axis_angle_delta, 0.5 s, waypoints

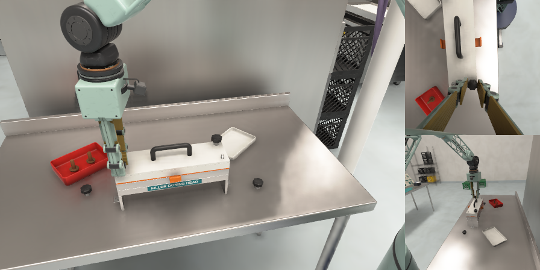R 741 -384 1011, 0 0 -100, 20 98 0, 32. Base. Camera 674 234 1505, -19 -80 -57, -97 23 1

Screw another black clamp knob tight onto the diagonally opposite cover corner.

position: 0.0 0.0 0.0; rotation: 0.00 0.00 1.00 43.3; gripper: 3.8
base: 0.0 0.0 0.0
